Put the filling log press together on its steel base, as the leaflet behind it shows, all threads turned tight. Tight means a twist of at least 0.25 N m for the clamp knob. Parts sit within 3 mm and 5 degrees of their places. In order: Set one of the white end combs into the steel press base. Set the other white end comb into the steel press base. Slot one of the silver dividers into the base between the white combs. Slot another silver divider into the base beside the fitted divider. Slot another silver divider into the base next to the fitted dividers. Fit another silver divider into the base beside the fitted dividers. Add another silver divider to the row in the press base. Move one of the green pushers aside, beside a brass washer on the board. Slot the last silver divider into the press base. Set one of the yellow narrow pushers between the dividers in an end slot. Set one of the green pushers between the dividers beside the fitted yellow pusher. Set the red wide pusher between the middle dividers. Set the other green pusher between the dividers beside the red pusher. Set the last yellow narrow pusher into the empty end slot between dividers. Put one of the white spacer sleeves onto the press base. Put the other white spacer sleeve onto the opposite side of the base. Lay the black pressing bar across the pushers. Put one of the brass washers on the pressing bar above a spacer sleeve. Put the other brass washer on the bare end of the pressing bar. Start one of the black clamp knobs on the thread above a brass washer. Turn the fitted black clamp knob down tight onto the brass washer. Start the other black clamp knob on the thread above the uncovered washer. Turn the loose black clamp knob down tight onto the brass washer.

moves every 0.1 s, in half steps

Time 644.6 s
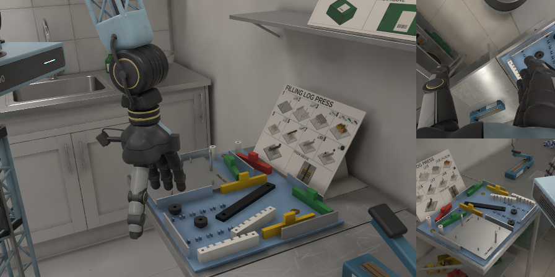C522 R467613442500600500524500597152t500408676i530590678m500590678r470590678e426438462

hold
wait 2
R500498500e495502503
Re491504504
Re489504505
Re489504507
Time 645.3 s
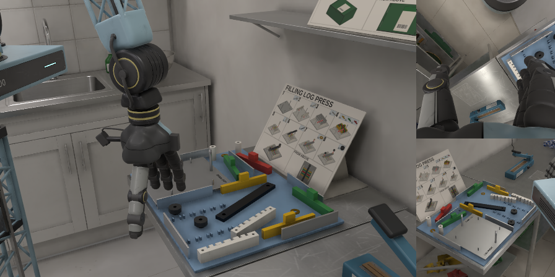C522 R467613442500600500524500597152t500408676i530590678m500590678r470590678e424438463

Re487506507
Re483508508
Re482510510
Re480510511
Re478510511
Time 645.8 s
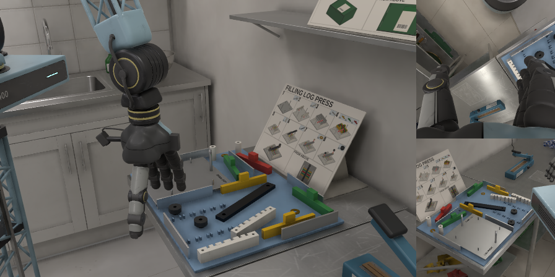C522 R467613442500600500524500597152t500408676i530590678m500590678r470590678e420441465

Re478512511
R500498500e476514513
Re474516514
Re474518514
Re474518514
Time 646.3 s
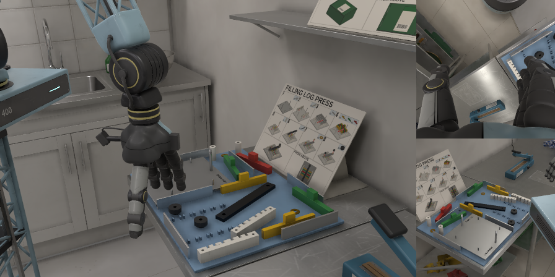C522 R467613442500600500524500597152t500408676i530590678m500590678r470590678e414445469

Re475518516
Re475520516
Re475520516
Re477522515
Re477522515
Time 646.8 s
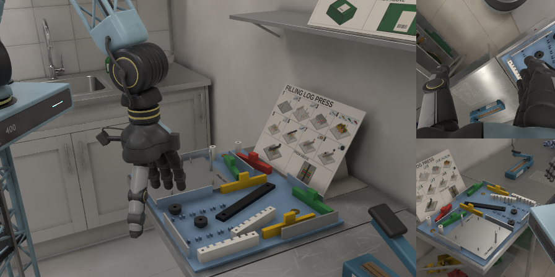C522 R467613442500600500524500597152t500408676i530590678m500590678r470590678e407450473

Re476522513
Re476522513
R500500500e477524515
Re477526515
Re477526515
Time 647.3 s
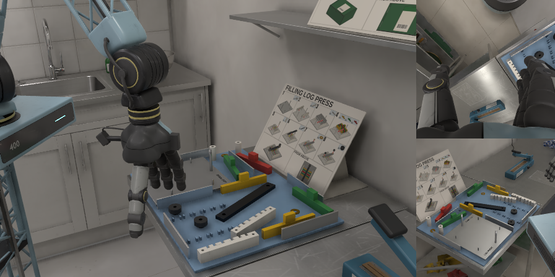C522 R467613442500600500524500597152t500408676i530590678m500590678r470590678e401456477

Re477526515
Re479528517
R500502502e479528517
Re479528515
Re479528515
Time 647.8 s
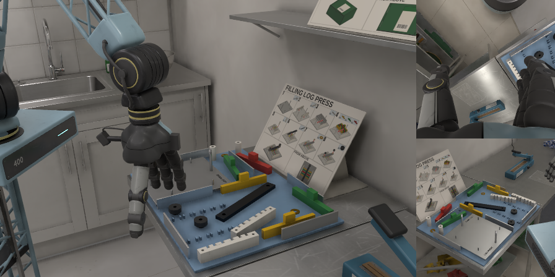C522 R467613442500600500524500597152t500408676i530590678m500590678r470590678e395463482

Re483524514
Re488520509
Re491516506
Re491514506
R500502500
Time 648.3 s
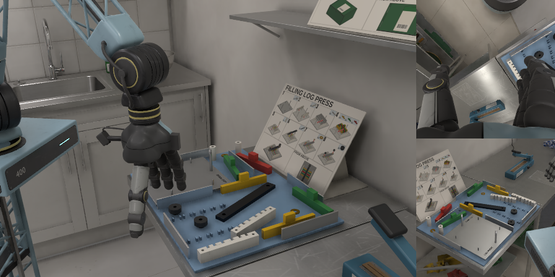C522 R467613442500600500524500597152t500408676i530590678m500590678r470590678e391468485

Re495510503
hold
R498502500502500500500
hold
hold
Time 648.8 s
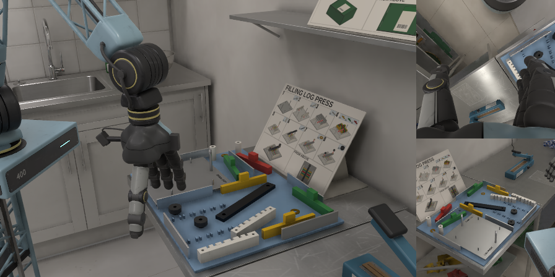C522 R467613442500600501524499597152t500408676i530590678m500590678r470590678e390469485

hold
hold
Ri500502499r500502499
Ri500511495r500511495
Ri500517491r500517491
Ri500523487r500523487
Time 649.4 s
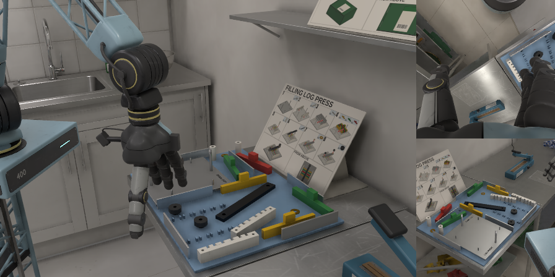C522 R467613442500600501524499597152t500408676i530600674m500590678r470600674e390469485

Ri500521487r500521487
Ri500518487r500518487
hold
hold
hold
R500492500t500504500m500497500
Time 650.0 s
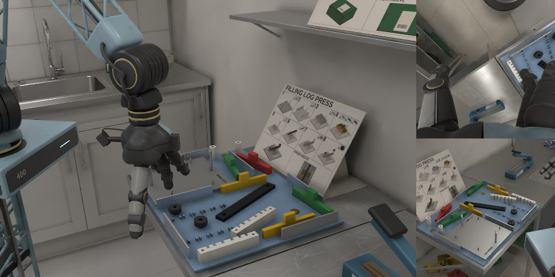C522 R467613442500600501524499597152t500407676i530625657m500590678r470625657e390469485

R502480502500498502500t500507500m500493500
R504466509501494504500t500509500m500491500
R510458516501492504500t500510499m500490499
R518450533501488506500t500510499m500490499
R526450552500486510500t500508500m500490500
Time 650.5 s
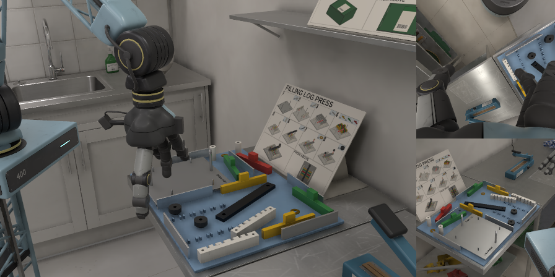C522 R469604446497600501518499598132t500421676i530625657m500576678r470625657e387468488

R535458564501482512500t500507500m500490500
R536468570501480512500t500506500m500490500
R537476574501480514500t500507500m500495500
R537482576501478514500t500507500m500495500
R540488577501476514500t500508499m500496500
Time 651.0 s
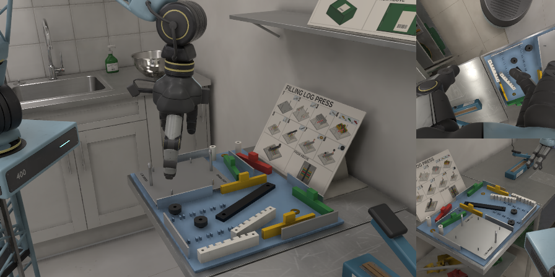C522 R477596462487599500503501600112t500430676i530625657m500565678r470625657e393468493

R539492575499476515500t500499500i500499500m500494500r500499500
R539494575499478515500t500511501i500497503m500477499r500497503
R540498577499478515500t500499500i500501499m500499500r500501499
R538500578499478515500t500503499i500501499m500506500r500501499
R538500578497478513500t500503499m500509500
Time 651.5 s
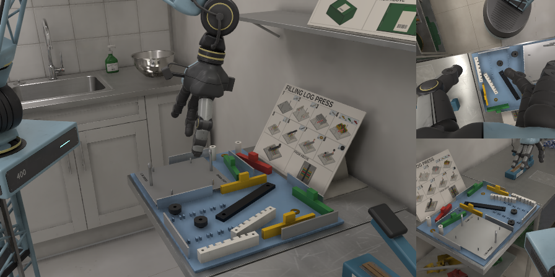C522 R488594485473596494479500598097t500436676i530623658m500556678r470623658e405473495

R538502578496482511500t500502500i500503498m500505500r500503498
R537502576498484511500i500504496r500504496
R531502565498486509500i500502498r500502498
R526500552497490507500
R517500539499494504500
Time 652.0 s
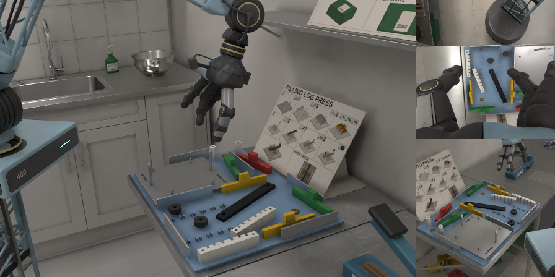C522 R497594503466593487465501594100t500437676i530625657m500560678r470625657e417479500

R512502528500496502500
R507500515
R504498507
R503500503
hold
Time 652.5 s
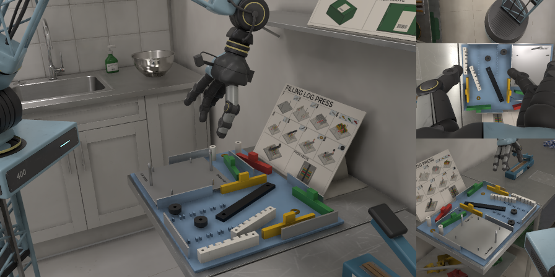C522 R499594507465593486463500593100t500437676i530625657m500560678r470625657e420481501

R500500500
hold
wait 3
R496500509
R490500521500498500500
R484500538
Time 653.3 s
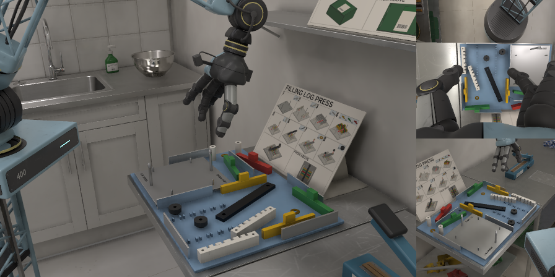C522 R498594510465593486463500593100t500437676i530625657m500560678r470625657e419480502

R477500552
R469500571
R464498586500498500500
R462498595500496500500
R461500593
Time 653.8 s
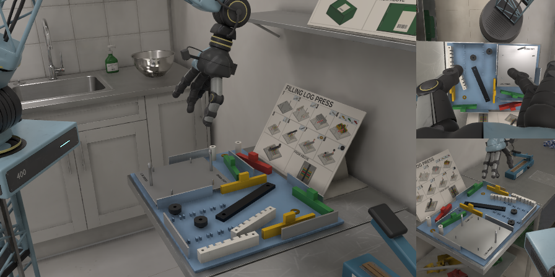C522 R489594531466593485461501592100t500437676i530625657m500560678r470625657e416477509

R459500593500498500500
R459500593
R461500593502498502500
R462500588502498502500
R466502577
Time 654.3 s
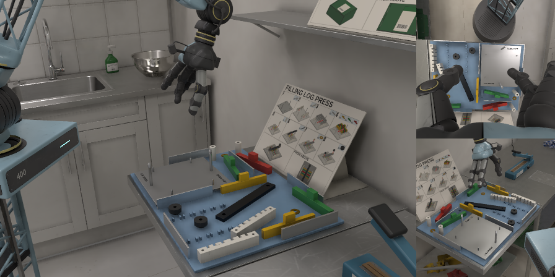C522 R479594555466593484459501591100t500437676i530625657m500560678r470625657e413475517

R473506563500498500500
R483510543
R488510529
R493510516
R495508507
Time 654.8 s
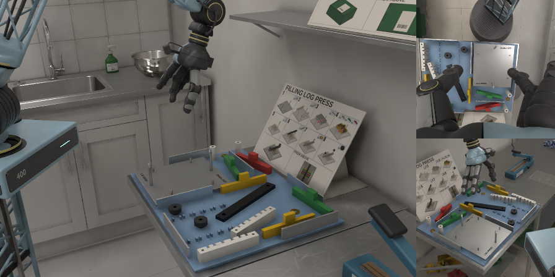C522 R475597565466593484459501591100t500437676i530625657m500560678r470625657e414476521

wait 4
R500500500
hold
hold
R504500489t500504500m500497500
R507500476502500500500t500507500m500493500
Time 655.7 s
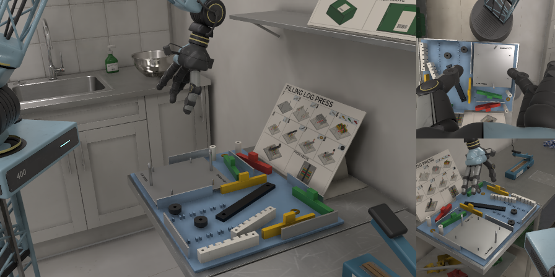C522 R475597563466593484459500591097t500439676i530625657m500559678r470625657e414476521

R513500456t500510500m500490500
R518500441502500498500t500509500m500489500
R523502419503500495500t500507500m500489500
R528504404505500493500t500505500m500489500
R530506395504500491500t500507500m500489500
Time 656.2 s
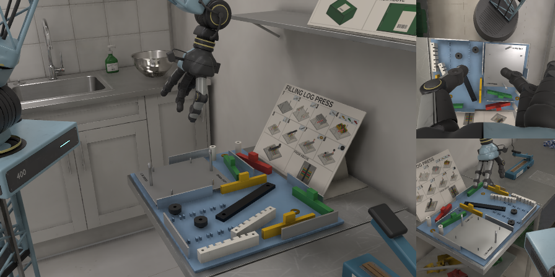C522 R481598544470594487459499591070t500450676i530625657m500543678r470625657e411474514

R530510395504500491500t500509500m500488500
R528514397504500491500t500511500m500488500
R530518397506500490500t500512500m500488500
R530524397506500490500t500512500m500495500
R528528397506500490500t500512500m500496500
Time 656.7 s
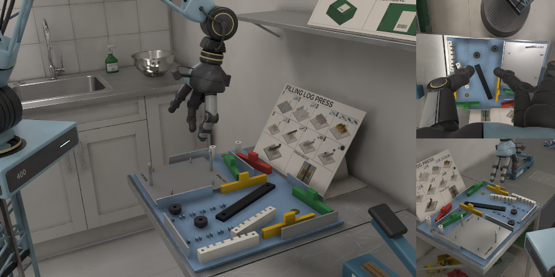C522 R489603516477597493459497591039t500465676i530625657m500528678r470625657e409474504

R527534402506500488500t500508498i500498502m500488497r500498502e503508469
R526542404506500488500t500502500i500500499m500498500r500500499
R525550408506500488500t500503500i500500499r500500499
R525558410506500488500i500501499r500501499
R523566417506500488500t500502500
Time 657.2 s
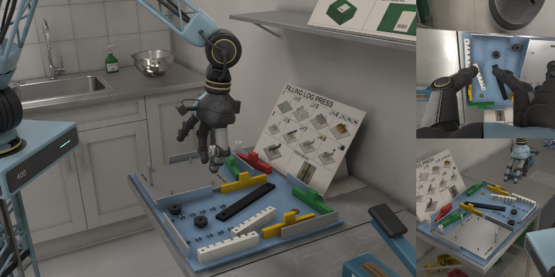C522 R496614494485599498458495591030t500471676i530624657m500525678r470624657e413478493

R521574428504500489500
R517584437504500491500
R514592446504500491500
R511600459504502491500
R508600470504500491500
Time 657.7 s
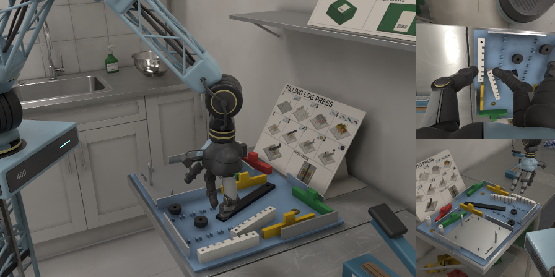C522 R501640477493600503459494591030t500472676i530624657m500525678r470624657e422488480

R504588483505500493500
R502572489503500495500
R499552496501500496500
R500536500
R500522500
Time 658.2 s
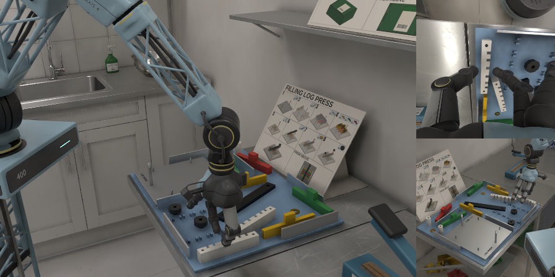C522 R501656475497600506458493591030t500472676i530624657m500525678r470624657e430497473

R500514500
hold
R500500500
hold
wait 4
R500510502
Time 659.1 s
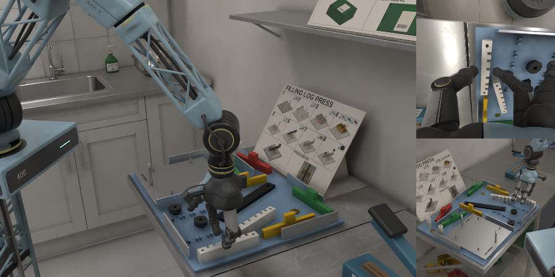C522 R502657475497600505458494591030t500472676i530624657m500525678r470624657e431498473

R500518502
R500522502500500498500
R498518502
R498516502
R500512502t500502500m500498500
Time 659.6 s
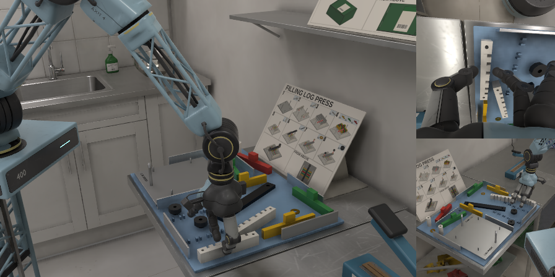C522 R502662475498600505458494591030t500472676i530624657m500525678r470624657e433501473

R500510500t500505500m500495500
R500506500t500505500m500495500
R500504500t500505500m500495500
R500502500t500505500m500495500
Rt500502500m500498500
Rt500511496i500497503m500483493r500497503
